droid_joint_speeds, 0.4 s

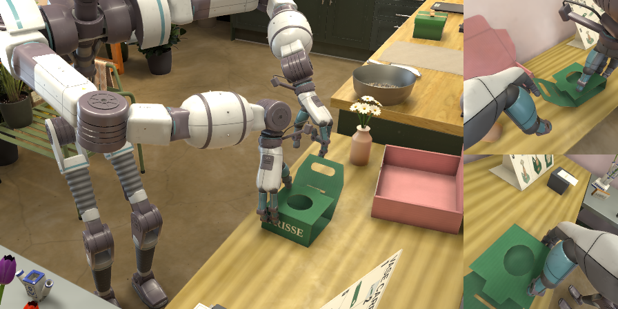R joints 104 -4 -98 77 -115 93 -33, 688 268 74, -4 33 -94, 47 -83 -31, 106, tips 21 -5 153, 30 122 154, 6 121 154. L joints 31 91 -25 121 57 -41 60, 601 451 140, 4 -22 -98, -98 -18 0, 47, tips 21 -12 153, 21 -104 154, 9 -54 92. Torso joints 474. Base. Camera 1530 -465 918, -70 48 -53, 57 82 -2

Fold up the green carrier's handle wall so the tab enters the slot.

[0.00, 0.00, 0.00, 0.00, 0.00, 0.00, 0.00, 0.12, 0.000, 0.000, 0.000, 0.003, 0.001, 0.002, 0.000, 0.000, 0.000, -0.10, 0.12, -0.15, -0.19, 0.87, 0.81, -0.42, 0.61, 0.000, 0.000, 0.000, 0.000, 0.000, 0.000, 0.000, 0.000, 0.000, 0.000, 0.000, 0.000, 0.000]
